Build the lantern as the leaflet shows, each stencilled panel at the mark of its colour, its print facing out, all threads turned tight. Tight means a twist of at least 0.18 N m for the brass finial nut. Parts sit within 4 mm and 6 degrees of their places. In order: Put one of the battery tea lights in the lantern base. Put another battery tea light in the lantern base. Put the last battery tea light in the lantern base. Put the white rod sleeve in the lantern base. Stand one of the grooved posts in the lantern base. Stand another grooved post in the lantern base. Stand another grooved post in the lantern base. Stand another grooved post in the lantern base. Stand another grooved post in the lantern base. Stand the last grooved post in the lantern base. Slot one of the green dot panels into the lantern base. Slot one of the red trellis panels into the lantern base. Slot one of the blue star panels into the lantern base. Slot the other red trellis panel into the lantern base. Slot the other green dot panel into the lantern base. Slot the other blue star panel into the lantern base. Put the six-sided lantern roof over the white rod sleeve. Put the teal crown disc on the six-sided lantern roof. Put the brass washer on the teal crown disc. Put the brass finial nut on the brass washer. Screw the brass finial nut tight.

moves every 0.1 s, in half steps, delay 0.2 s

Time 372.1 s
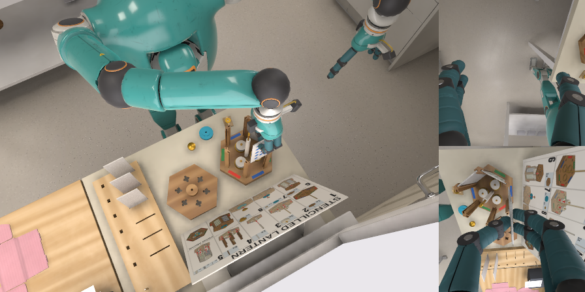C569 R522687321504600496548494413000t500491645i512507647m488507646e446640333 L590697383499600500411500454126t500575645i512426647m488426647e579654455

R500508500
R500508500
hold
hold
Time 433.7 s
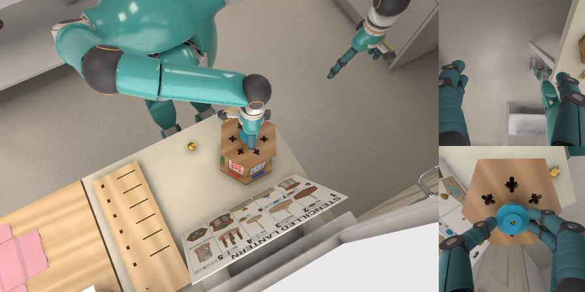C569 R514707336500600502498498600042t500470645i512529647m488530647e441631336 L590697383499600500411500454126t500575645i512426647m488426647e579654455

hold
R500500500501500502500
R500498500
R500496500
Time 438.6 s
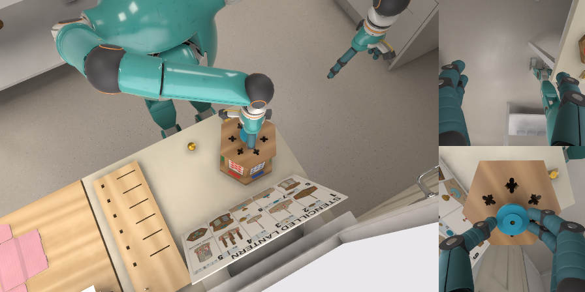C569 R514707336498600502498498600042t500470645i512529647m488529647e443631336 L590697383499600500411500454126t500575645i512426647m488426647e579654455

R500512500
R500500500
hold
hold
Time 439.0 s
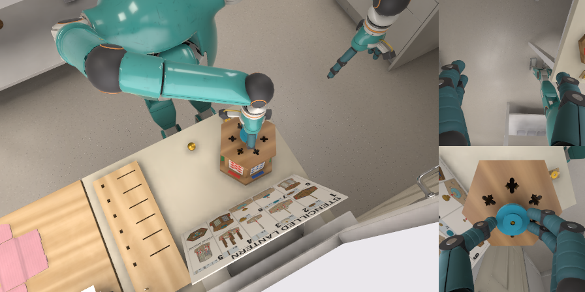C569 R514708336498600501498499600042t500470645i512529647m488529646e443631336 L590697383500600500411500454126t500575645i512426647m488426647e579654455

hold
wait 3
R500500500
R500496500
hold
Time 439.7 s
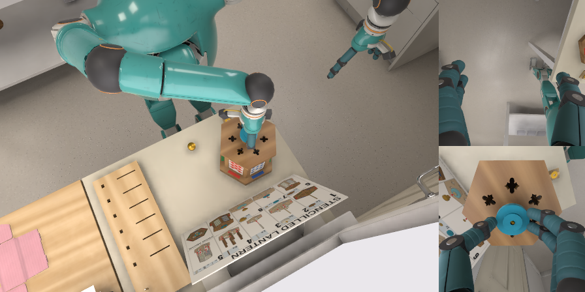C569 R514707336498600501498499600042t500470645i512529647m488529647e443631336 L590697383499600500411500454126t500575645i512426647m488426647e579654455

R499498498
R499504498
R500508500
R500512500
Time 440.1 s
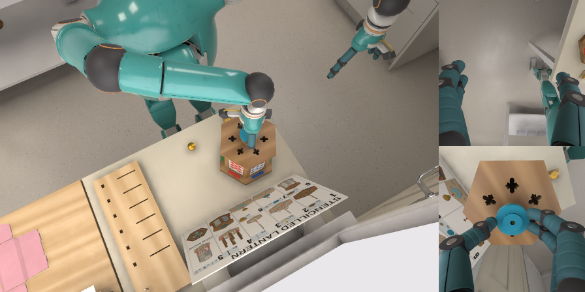C569 R514707336498600501498499600042t500470645i512529647m488529647e443631336 L590697383499600500411500454126t500575645i512426647m488426647e579654455

R500500500
hold
hold
hold
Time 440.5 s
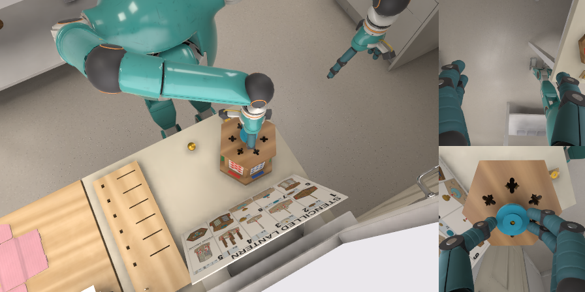C569 R514707336497600501498499600042t500470645i512529647m488529646e443631336 L590697383499600501411500454126t500575645i512426647m488426647e579654455

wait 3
R499498498
R499496498
R500496500
R498498501498500501500
R498504501
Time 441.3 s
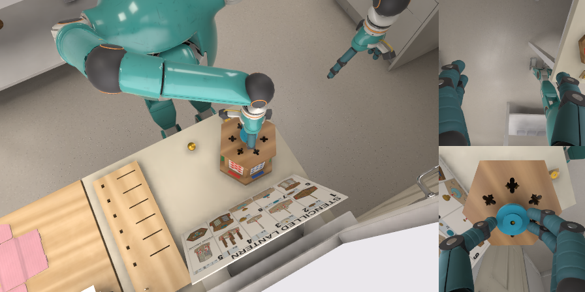C569 R514707336497600501497499600042t500470645i512529647m488530647e443631336 L590697383499600500411500454126t500575645i512426647m488426647e579654455

R498510501
R498514501
R500500500
hold
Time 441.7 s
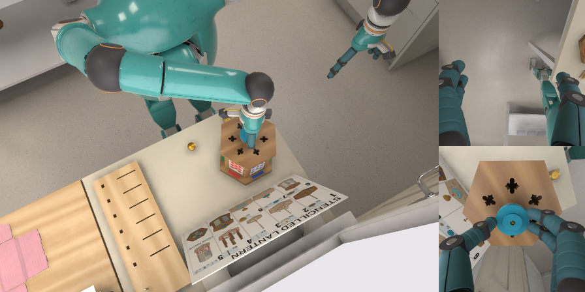C569 R514708336497600500498500600042t500470645i512529647m488529646e443631337 L590697383499600500411500454126t500575645i512426647m488426647e579654455

hold
hold
hold
hold
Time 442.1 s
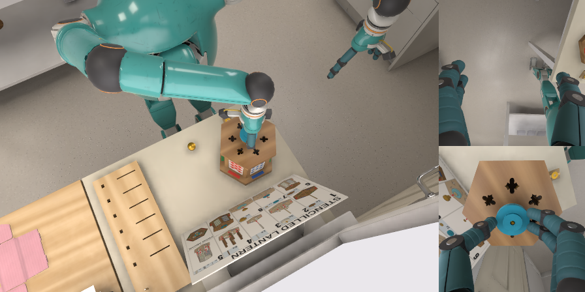C569 R514707336497600500498500600042t500470645i512529647m488529646e443631337 L590697383499600500411500454126t500575645i512426647m488426647e579654455

hold
R500498500
R500496500
R499496498503500501500
hold
R497506499
R497510499
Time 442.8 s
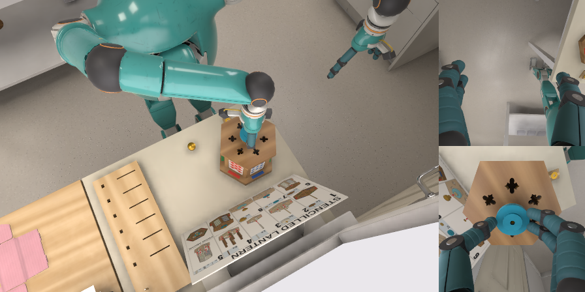C569 R514707336497600501497499600042t500470645i512529647m488529646e443631337 L590697383499600500411500454126t500575645i512426647m488426647e579654455

R499512498
R500500500
hold
R500500500
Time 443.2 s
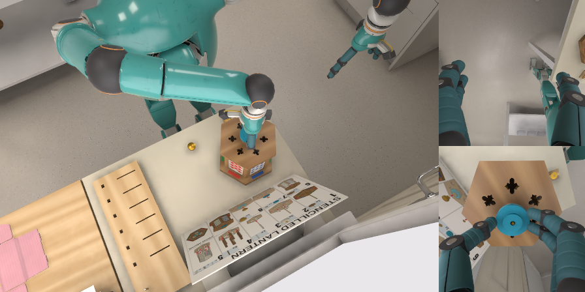C569 R514708336497600501498499600042t500470645i512529647m488530646e443632336 L589697383500600500411500454126t500575645i512426647m488426647e579654455

hold
hold
hold
hold
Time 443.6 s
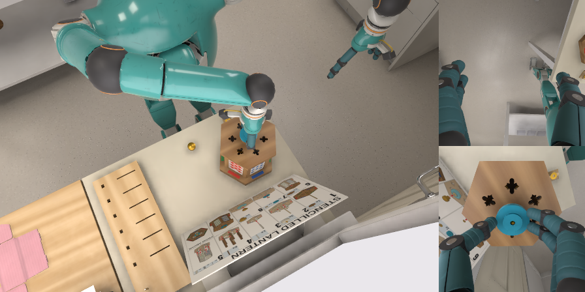C569 R514707336497600501498499600042t500470645i512529647m488530646e443632336 L590697383499600500411500454126t500575645i512426647m488426647e579654455

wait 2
R500504500
R500508500
R500512500
R500500500
hold
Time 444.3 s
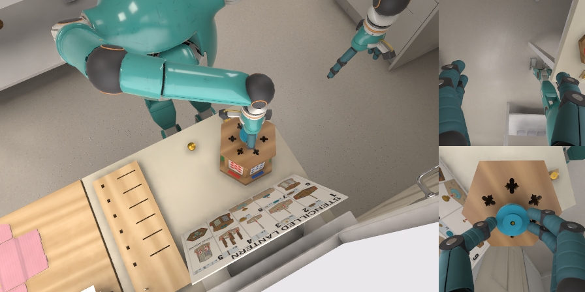C569 R514708336497600501498499600042t500470645i512529647m488529646e443632336 L589697383500600500411500454126t500575645i512426647m488426647e579654455

hold
hold
hold
hold
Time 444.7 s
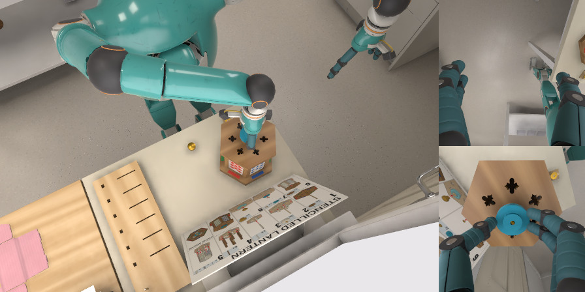C569 R514708336497600501497499600042t500470645i512529647m488530646e443632336 L590697383499600500411500454126t500575645i512426647m488426647e579654455

R500498500
L500500500
R502498499
R503498501
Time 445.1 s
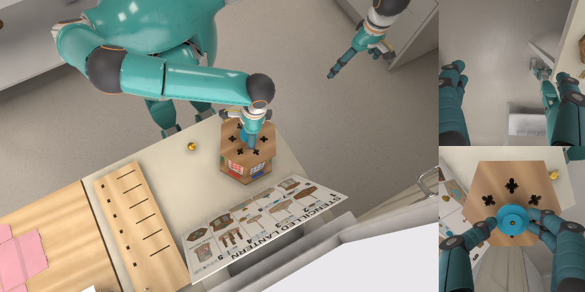C569 R514707336497600501498499600042t500470645i512529647m488530646e443632336 L590697383499600500411500454126t500575645i512426647m488426647e579654455

R503500501
hold
hold
hold
R500504500
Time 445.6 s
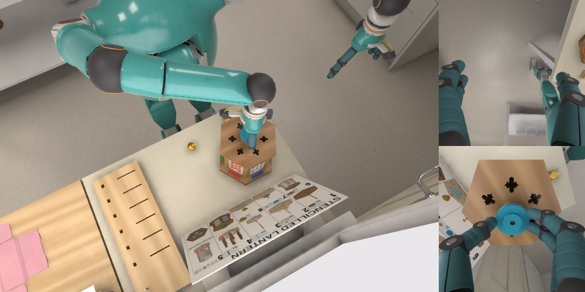C569 R514707336497600501498499600042t500470645i512529647m488530646e443632336 L590697383499600500411500454126t500575645i512426647m488426647e579654455

R500508500
R500512500
R500512500
R500510500
R500510500
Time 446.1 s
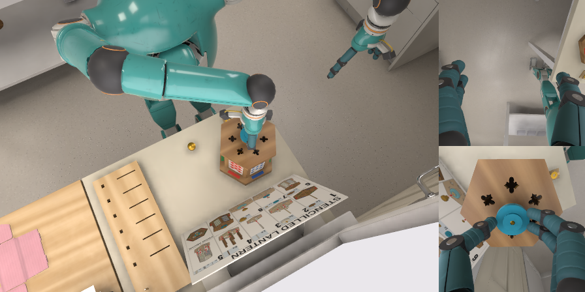C569 R514709336497600501498499600042t500470645i512529647m488529646e444633336 L590697383499600500411500454126t500575645i512426647m488426647e579654455

Rt500508499i500492498
hold
hold
Rt500506499i500495499m500495499
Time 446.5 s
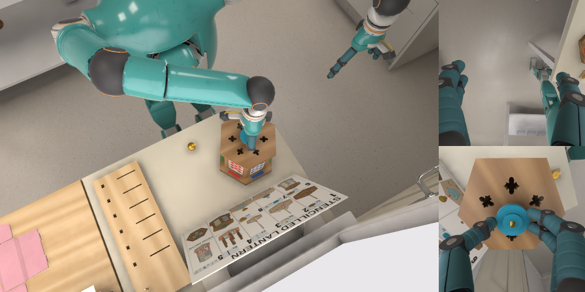C569 R514710336497600501498499600042t500470645i512529647m488529646e444633336 L589697383499600500411500454126t500575645i512426647m488426647e579654455

Rt500497502i500508503m500507503
Rt500475505i500527504m500520504
Rt500463502i500533503m500537502
Rt500463497i500535497m500537497
Rt500479496i500522496m500525496
Rt500489497i500513497
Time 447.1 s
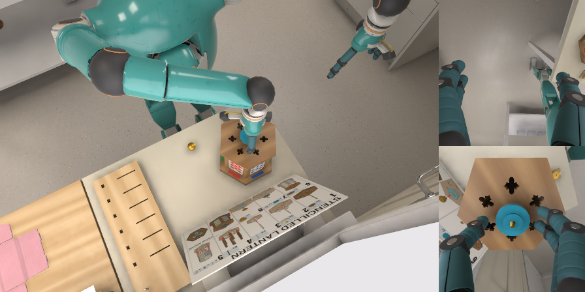C569 R514711336497600501498499600098t500441650i512556651m488556651e444633336 L590697383499600501411500454126t500575645i512426647m488426647e579654455

Ri500506498
Rt500496498
R500492500t500508499i500492499m500492499
R500476500t500512500i500488500m500489500
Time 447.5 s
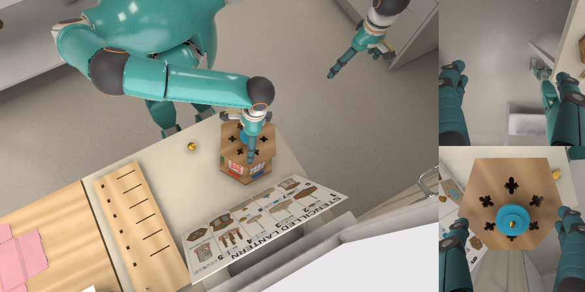C569 R514711336497600501498499600126t500425646i512573647m488573647e444633336 L590697383499600500411500454126t500575645i512426647m488426647e579654455

R495464512t500512500i500489500m500489500
R484466536500502500500t500509500i500489500m500489500
R470476566t500507500i500489500m500490500
R460488592500502500500t500506500i500489500m500490500
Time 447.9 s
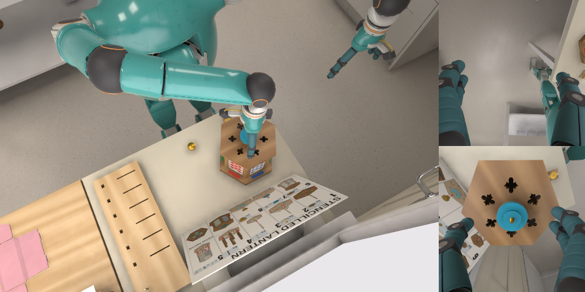C569 R514705338497600501498499600107t500437646i512561647m488562647e442629337 L590697383499600500411500454126t500575645i512426647m488426647e579654455

R452498609500504500500t500506500i500489500m500490500
R452500614t500506499i500489496m500489498
R454514607501504497500t500507499i500489492m500489494
R458540595t500508500i500487486m500488488e501472537
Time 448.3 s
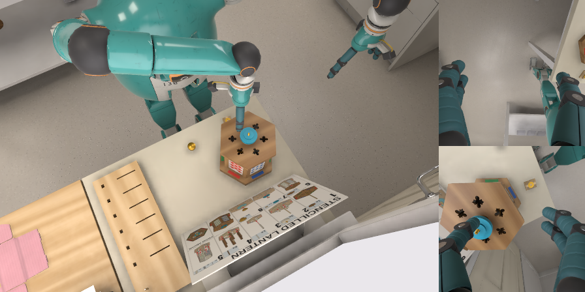C569 R504703359497600500500500600086t500445646i512548647m488549647e437619344 L590697383499600500411500454126t500575645i512426647m488426647e579654455

R472570563500504500500t500509497i500488487m500488486e526496530
R491600518500504500500t500509494i500489492m500489490e544526507
R505614488502504499500t500509491i500490497m500490495
R511610476501504497500t500512487i500494499m500491498
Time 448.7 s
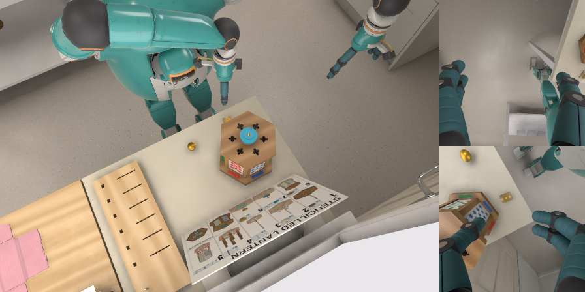C569 R497715376498600500503500600059t500456644i512531632m488532634e441618349 L589697383499600500411500454126t500575645i512426647m488426647e579654455

R509598476t500511489i500494499m500494499
R509582481t500508494i500495500m500494500
R506560486t500505498i500495500
R503540491499502498500t500505500i500497500m500497500
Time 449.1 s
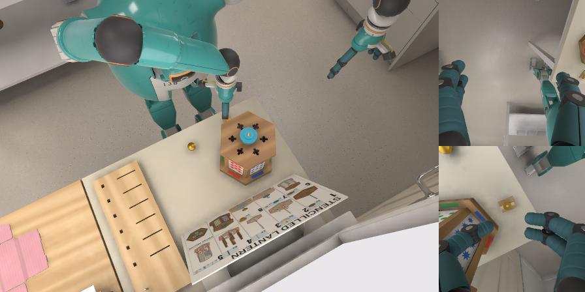C569 R499738371499600501505499600036t500470630i512523631m488523631e451629347 L590697383499600501411500454126t500575645i512426647m488426647e579654455

R503522495t500505500
R501510497
Rt500504499i500498499m500498499
Rt500500499i500499500m500499500
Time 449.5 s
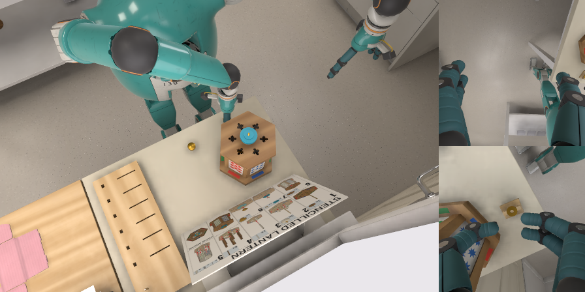C569 R500746369500600500506500600027t500476630i512519631m488520631e454632347 L590697383500600500411500454126t500575645i512426647m488426647e579654455

Rt500502499i500498499m500498499
Rt500502500i500501500m500501500
Rt500502500i500499500m500499500
R498510501t500502501i500501501m500501501
R498524501
R499538503m500501500
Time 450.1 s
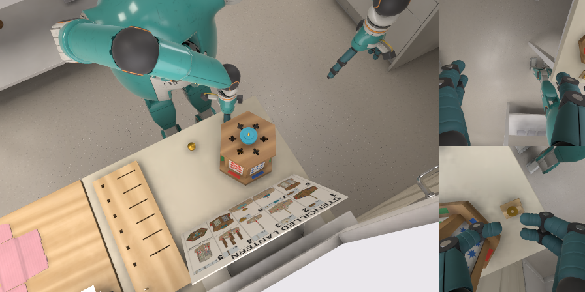C569 R500746369500600500506500600022t500479629i512518630m488518630e454633347 L590697383499600500411500454126t500575645i512426647m488426647e579654455

R501546502
R500542500
R500528500
R500514500
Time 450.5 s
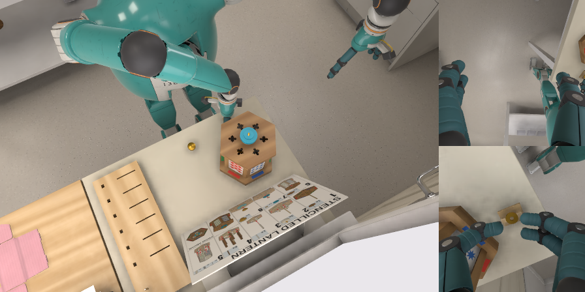C569 R499755369500600500506500600022t500480630i512519631m488519631e459638348 L590697383499600500411500454126t500575645i512426647m488426647e579654455

R500504500
hold
hold
Rt500505500i500495500m500495500
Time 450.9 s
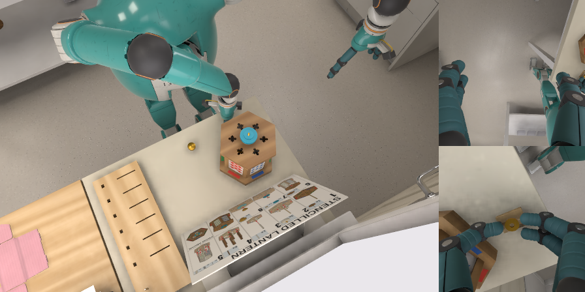C569 R499757369500600500506500600021t500480629i512518630m488519631e459639349 L589697383499600500411500454126t500575645i512426647m488426647e579654455

hold
Rm500495500
Rt500503501i500496501m500495500
Ri500496501m500495500
Rt500502501i500496501m500495500
